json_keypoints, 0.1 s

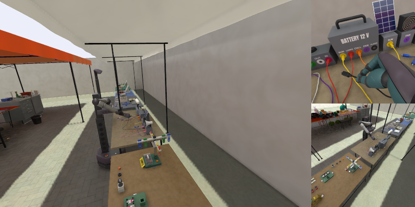R 385 -200 106, 36 61 -70, 86 -51 0, 0, tips 18 40 126, 18 50 125, 6 45 63, -10 43 56, -22 42 51. Base. Camera 226 -2296 882, 28 92 -27, 95 -30 -5
{"arm": {"points": [341.6, -272.9, 190.0, 376.5, -194.6, 105.5, 393.7, -204.8, 105.6], "thumb": [18.2, 40.4, 126.0], "index": [18.5, 50.4, 125.4], "middle": [6.4, 44.7, 62.6], "ring": [-10.0, 43.0, 55.7], "little": [-22.0, 42.0, 50.6]}, "base": [0.0, 0.0, 0.000]}

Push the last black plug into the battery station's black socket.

{"arm": {"points": [332.0, -287.0, 185.2, 370.2, -210.7, 100.2, 387.2, -222.0, 100.1], "thumb": [17.1, 59.3, 118.8], "index": [19.6, 35.6, 119.7], "middle": [6.4, 44.4, 63.2], "ring": [-10.0, 42.6, 55.9], "little": [-21.3, 41.3, 51.1]}}
